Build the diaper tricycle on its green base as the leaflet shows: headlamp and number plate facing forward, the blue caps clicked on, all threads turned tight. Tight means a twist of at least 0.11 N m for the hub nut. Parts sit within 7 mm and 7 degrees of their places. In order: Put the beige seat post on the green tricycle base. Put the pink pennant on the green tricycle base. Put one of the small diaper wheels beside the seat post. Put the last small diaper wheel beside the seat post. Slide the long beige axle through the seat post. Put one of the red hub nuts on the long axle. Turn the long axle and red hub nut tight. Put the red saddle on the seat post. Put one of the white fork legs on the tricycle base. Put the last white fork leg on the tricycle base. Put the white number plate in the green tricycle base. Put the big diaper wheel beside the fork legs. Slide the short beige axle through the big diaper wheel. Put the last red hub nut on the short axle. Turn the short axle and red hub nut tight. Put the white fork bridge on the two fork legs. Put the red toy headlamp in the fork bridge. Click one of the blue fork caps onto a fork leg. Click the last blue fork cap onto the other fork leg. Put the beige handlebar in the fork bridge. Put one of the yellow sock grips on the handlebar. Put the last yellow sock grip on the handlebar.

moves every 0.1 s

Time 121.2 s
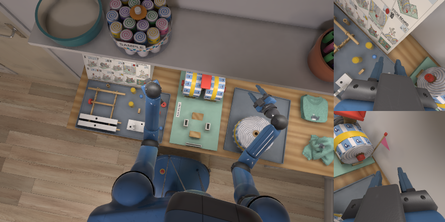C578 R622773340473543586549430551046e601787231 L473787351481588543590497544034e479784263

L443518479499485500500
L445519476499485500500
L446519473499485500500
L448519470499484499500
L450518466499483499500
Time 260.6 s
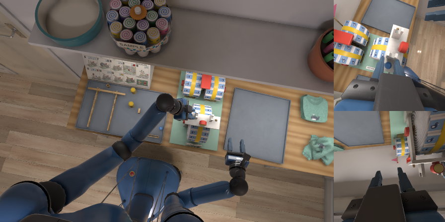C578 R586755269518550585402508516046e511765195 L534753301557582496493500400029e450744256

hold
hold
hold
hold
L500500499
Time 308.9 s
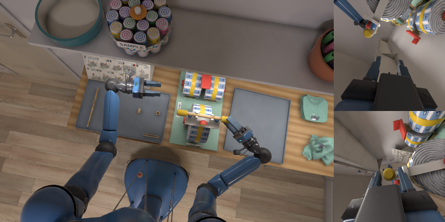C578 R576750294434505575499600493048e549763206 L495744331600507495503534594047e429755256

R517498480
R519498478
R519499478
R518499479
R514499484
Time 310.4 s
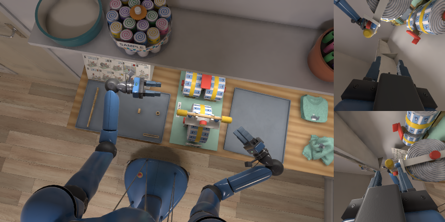C578 R587749281434505575499600493048e554762204 L495744331600507495503534594047e429755256

done
